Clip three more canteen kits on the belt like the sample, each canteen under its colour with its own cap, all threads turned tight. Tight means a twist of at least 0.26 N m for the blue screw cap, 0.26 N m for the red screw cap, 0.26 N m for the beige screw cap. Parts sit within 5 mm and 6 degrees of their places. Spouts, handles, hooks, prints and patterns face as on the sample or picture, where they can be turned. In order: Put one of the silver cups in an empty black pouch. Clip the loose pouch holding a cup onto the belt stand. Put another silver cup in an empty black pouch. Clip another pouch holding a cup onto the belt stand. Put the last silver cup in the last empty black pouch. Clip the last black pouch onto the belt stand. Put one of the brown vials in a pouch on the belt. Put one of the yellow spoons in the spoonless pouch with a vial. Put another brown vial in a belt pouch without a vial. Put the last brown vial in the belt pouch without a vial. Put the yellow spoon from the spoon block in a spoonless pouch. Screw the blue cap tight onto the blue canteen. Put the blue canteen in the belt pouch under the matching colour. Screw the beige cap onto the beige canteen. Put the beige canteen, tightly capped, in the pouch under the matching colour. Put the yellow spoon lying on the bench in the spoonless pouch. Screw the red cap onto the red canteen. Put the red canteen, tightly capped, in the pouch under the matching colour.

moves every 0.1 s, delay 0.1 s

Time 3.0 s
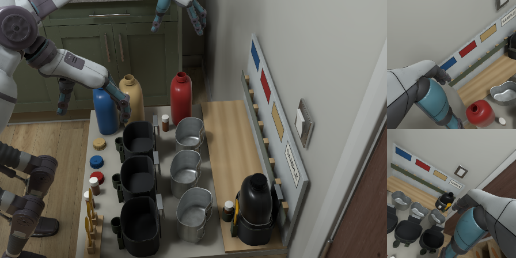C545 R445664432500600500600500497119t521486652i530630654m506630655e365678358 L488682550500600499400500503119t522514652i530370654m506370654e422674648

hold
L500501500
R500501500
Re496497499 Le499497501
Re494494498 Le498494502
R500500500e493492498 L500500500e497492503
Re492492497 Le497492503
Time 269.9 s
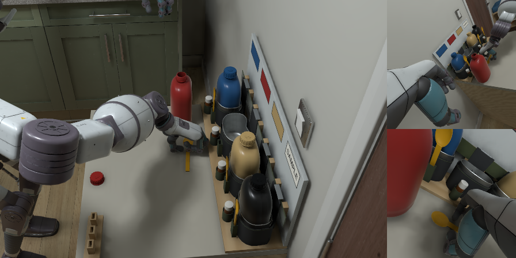C545 R498775502501600500600499502015t524534633i526583635m509555593e425672406 L466703615513599490421516559052t521478653i534406655m509405654e343670694

hold
Ri501495500
Ri501495500
Rt500501500i501495500
Rt500502500i500495500
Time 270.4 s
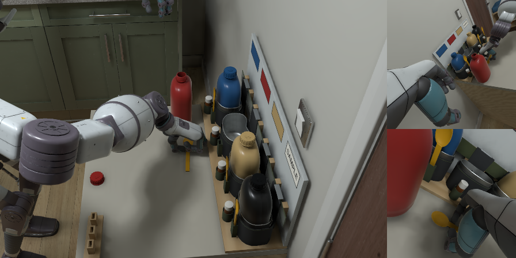C545 R498775502501600500600499502006t524539633i527575635m509555593e425672406 L466703615513599490421516559052t521478653i534406655m509405654e343670694

Rt500503500i500495500
Rt500504500i501496501
Rt500501500i500498501
Rt500501499i500499499m500500499
Rt500503498i500498498m500500497
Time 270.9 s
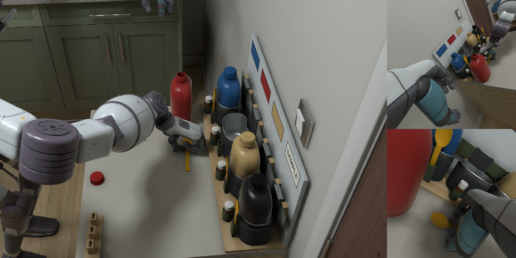C545 R498775502501600500600499502002t524541634i527571636m509555593e425671406 L466703615513599490421516559052t521478653i534406655m509405654e343670694

Rm500499496
R500501500t500504499i500496499m500500496
Ri501496499m500500496
Rm500500496
hold
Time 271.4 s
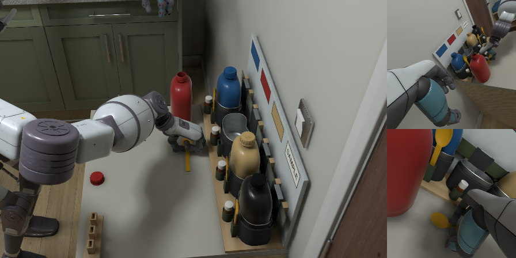C545 R498775502501600500600499502000t524541633i527570635m509555587e425672406 L466703615513599490421516559052t521478653i534406655m509405654e343670694

hold
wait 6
R500492500
R500482500
R502472499502502500500t501504498m500500499
R503468498505504500500t501505498i500497499
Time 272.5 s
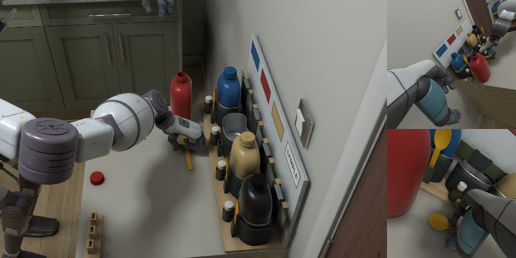C545 R498772502501600500600499502000t524542634i528569635m509554585e425670406 L466703615513599490421516559052t521478653i534406655m509405654e343670694

R505463497509508500500t501506498i500496499m500501498
R506458496512511499500i500496498m500501497e487487483
R507456496514513499500t502507497i501495498m500500497e487488484
R507455495514514498500m500500497e486490483
R507455495514514497500e485494482
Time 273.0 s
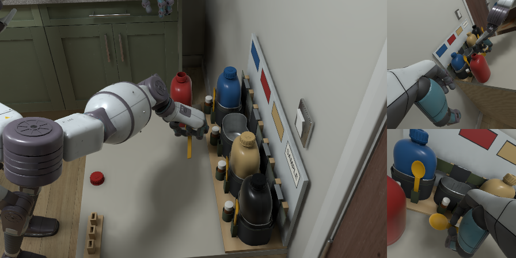C545 R501753502502599516599500487000t524542634i528568634m509555582e420664399 L466703615513599490421516559052t521478653i534406655m509405654e343670694

R506459495514514496500e487497485
R506464496514514495500e487499485
R507470496514514495500e489503487
R507473497514513494500e491505490
R505481497513513494500e492510490
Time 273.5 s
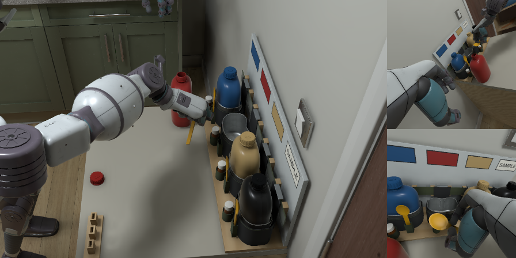C545 R505732500515591538593499463000t525542634i528567634m509555580e414662391 L466703615513599490421516559052t521478653i534406655m509405654e343670694

R506485497513514492500i500497499m500501499e494510493
R505491497513514492500e495514494
R506495497512514491500
R505500497512514491500
R505503498511514490500
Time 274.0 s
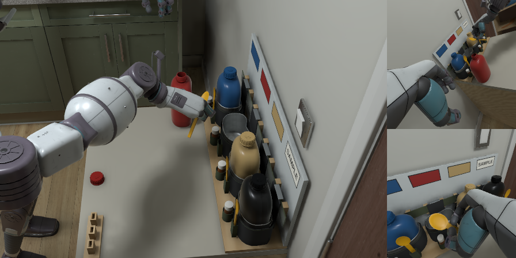C545 R508725499536578551582500443000t525542634i528567634m509556579e411668387 L466703615513599490421516559052t521478653i534406655m509405654e343670694

R505503499511514489500
R505503499510514489500
R505503499509514489500t501508496e506520507
R504502500507511491500e509503509
R503502502505507493500e512484512
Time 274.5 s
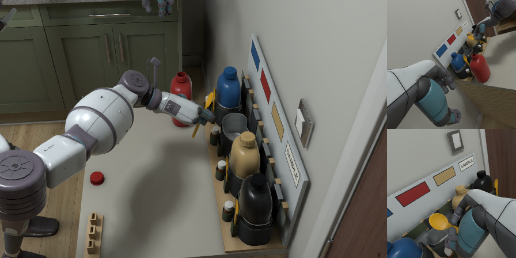C545 R512725498560560553566500425000t524542634i528567634m509556579e412679389 L466703615513599490421516559052t521478653i534406655m509405654e343670694

R503500502503505495500e514458514
R502501501503505496500e517443521
R502500499503505496500e517438526
R502502499503507495500e520435539 Le500503500
R504502499504510492500e525436554
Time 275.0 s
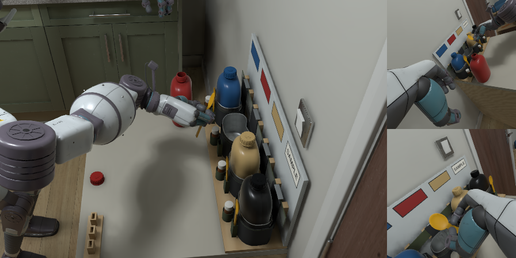C545 R514725499571549550558500418000t524542634i528567634m509556579e419661397 L466703615513599490421516559052t521478653i534406655m509405654e343670694

R506500499505513490500e526449559
R506502499506514488500e525477554
R506504500506515488500e523499545
R507504501505515487500e522514539
R507504501504515486500e520521533
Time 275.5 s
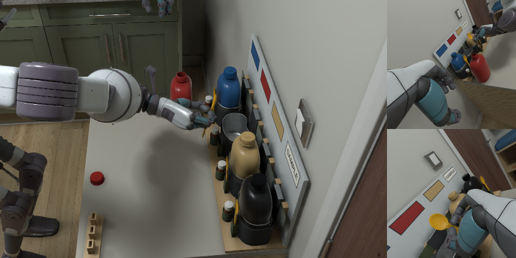C545 R517725498587530539541500409000t524542634i528568634m509556579e429642421 L466703615513599490421516559052t521478653i534406655m509405654e343670694

R507503502504515486500i500497500e519521535
R507505502503515486500e518523535
R510510502502514487500e516530532
R511516502502511489500e513533526
R512517501501507493500
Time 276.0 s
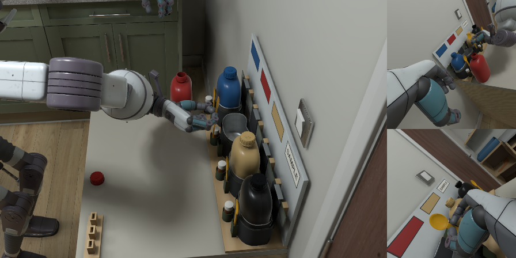C545 R521727497598507518518500402000t524542634i527568635m509556579e437653438 L466703615513599490421516559052t521478653i534406655m509405654e344670694

R508517501
R504511500
hold
hold
Rt502508495
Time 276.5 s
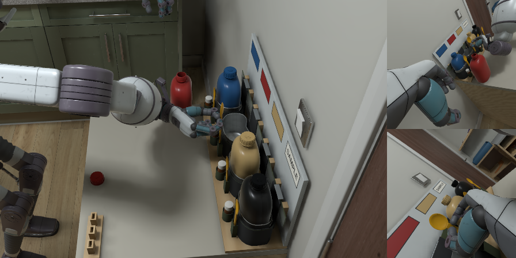C545 R525732497599501512512500401000t524542634i527568635m509556579e440661444 L466703615513599490421516559052t521478653i534406655m509405654e343670694

R500500500
R500499500501497500500e499493498
R499497499502493500500e498482499
R499494498503490500500e497470503
R499493498504488500500e496461509 Le500500500
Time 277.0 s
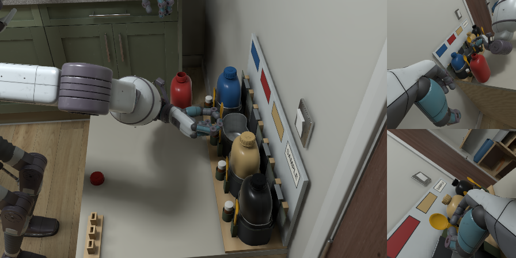C545 R525732497599500516516501401000t524542634i527568635m509556579e440658443 L466703615513599490421516559052t521478653i534406655m509405654e343670694

R499495499504489501500e496463513
R500498500503493502500e497476508
hold
hold
hold
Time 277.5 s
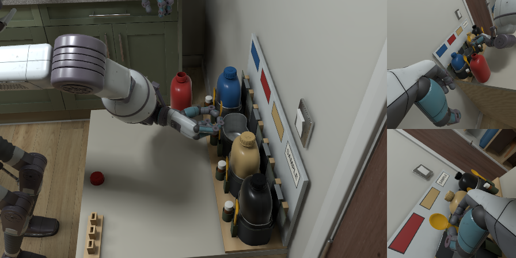C545 R524730498595500530530506405000t524542634i527568635m509556579e438645447 L466703615513599490421516559052t521478653i534406655m509405654e343670694

hold
hold
hold
R500500501 L500500501 B500499500
R500500502 L500500502 B500498500
R500500503 L500500504 B500497500
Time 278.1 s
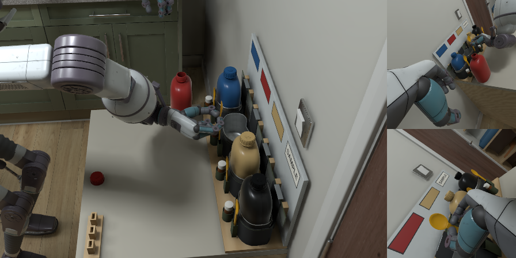C545 R524730498596501530529506405000t524542634i527568635m509556579e438645447 L466703615513599490421516559052t521478653i534406655m509405654e343670694

R500500504 L500500505 B500495500
R500500506 L501500506 B500494500
R500500508 L501500507 B500493500
R501500509 L501500508 B500492500
R501500510 L501500510 B500490500
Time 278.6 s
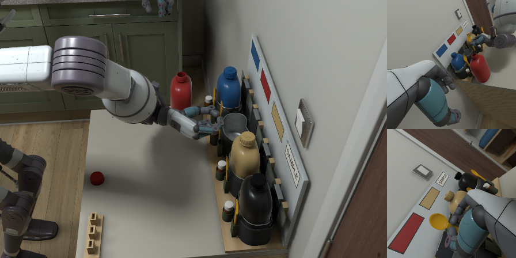C545 R524730498596501529529506405000t524542634i527568635m509556579e438645446 L466703615513599490421516559052t521478653i534406655m509405654e342670691

R501500511 L501499511 B500489500
R501500511 L500499511 B500488500
R501500512 L500500512 B500488500
R501500514 L501500514 B500487500
R500500516e502499514 L501500516 B500486500
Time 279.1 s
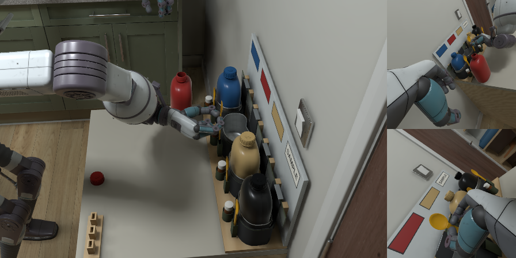C545 R525730498596500529529506405000t524542634i527568635m509556579e439647444 L466703615513599490421516559052t521478653i534406655m509405654e339670686

R501500516e502500513 L501500516 B500485500
R501499516e502501513 L501500516 B500484500
R501499516 L501500516 B500483500
R501500518 L501501517 B500483500
R501500518 L501500518 B500482500
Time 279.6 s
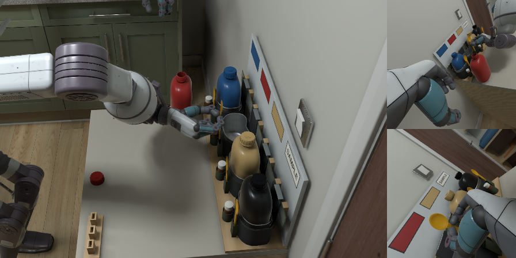C545 R524730498596501530529506405000t524542634i527568635m509556579e440648443 L466703616513599490421516559052t521478653i534406655m509405654e336670679

R501500519 L501500519 B500482500
R501500519 L501500519 B500482500
R501500518 L501500518 B500482500
R501501519 L502500519 B500481500
R501500519 L501501519 B500481500
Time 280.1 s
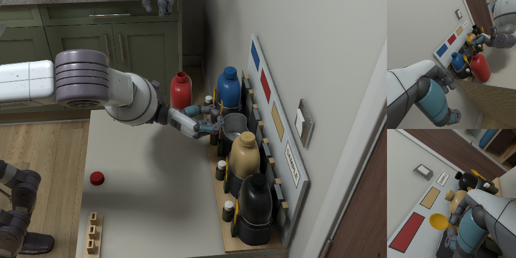C545 R524730498596501529529506405000t524542634i527568635m509556579e440650440 L466703616513599490421516559052t521478653i534406655m509405654e334670670

R502500518 L501500519 B500481500
R501500519 L501500519 B500482500
R501500519500499500500 L502499519 B500482500
R501500519 L501500518 B500482500
R501500518e500501515 L501500518 B500483500
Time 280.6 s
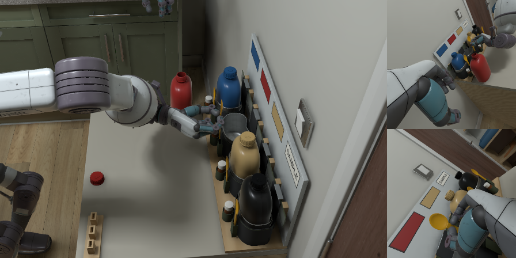C545 R524730499595501530530506405000t524542634i527568635m509556579e441652438 L466703616513599490421516559052t521478653i534406655m509405654e332670661

R501501517 L501500517 B500483501
R501499516 L501500517 B500484500
R500501517 L501502517 B500484500
R501499516 L501500515 B500485500
R501500515 L501500514 B500486500
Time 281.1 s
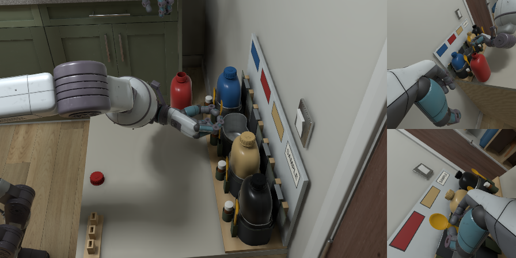C545 R524730499595501530530506405000t524542634i527568635m509556579e440654436 L466703616513599490421517559052t521478653i534406655m509405654e330670653

R501500513 L501500513 B500487500
R501500512 L501500513 B500488500
R501500512 L501500512 B500488500
R500501511 L501500510 B500489500
R500500509 L501500509 B500491500
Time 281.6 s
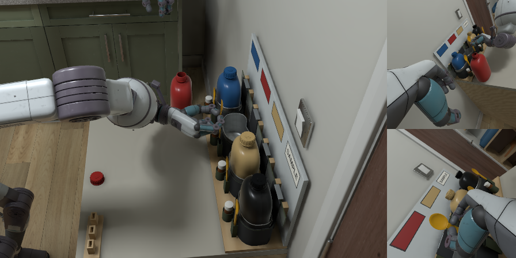C545 R524730499595501530530506405000t524542634i527568635m509556579e440656434 L466703617513599490421517559052t521478653i534406655m509405654e330670646

R500500508 L500500508 B500492500
R501499508 L500500508 B500493500
R501500507 L500501507 B500494500
R500500504 L501500504 B500496500
R500500503 L500500503 B500497500
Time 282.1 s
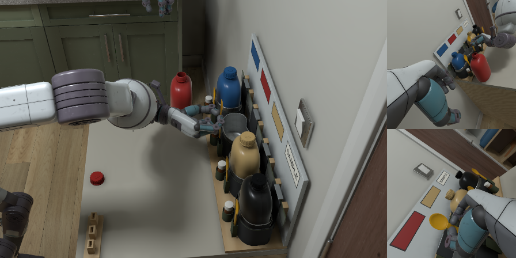C545 R524730499595501530530506405000t524542634i527568635m509556579e440657433 L466703617513599490421516559052t521478653i534406655m509405654e330670642

L500500502
hold
hold
R501502499501497500500e501502490
R501504497502494500500e502504481
